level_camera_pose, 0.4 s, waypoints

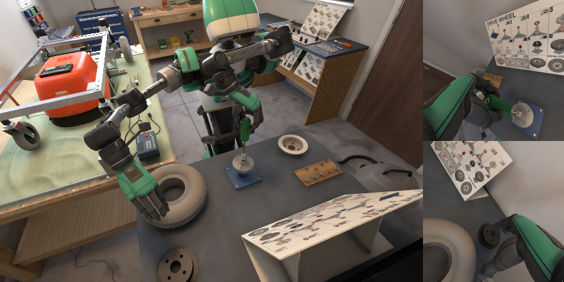R -203 499 301, 0 100 0, 73 0 -68, 96, tips 15 -10 124, 21 99 126, 4 104 126, -12 104 122, -28 102 103. L 85 422 509, -1 100 0, -95 -1 32, 24, tips 15 -26 125, 25 -65 126, 6 -64 125, -10 -40 61, -21 -40 55. Base. Camera 690, -5 69 73, 100 7 0
R449625325500600500573500432096t500500500i500500500m500500500r500500500l500500500 L521605377499600500405499532024t500500500i500500500m500500500r500500500l500500500 B500500500

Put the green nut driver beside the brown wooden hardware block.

Rt500499500i500504498 L521600377499600500405499532008t502482495i498511497m500507498r500499497l500500497
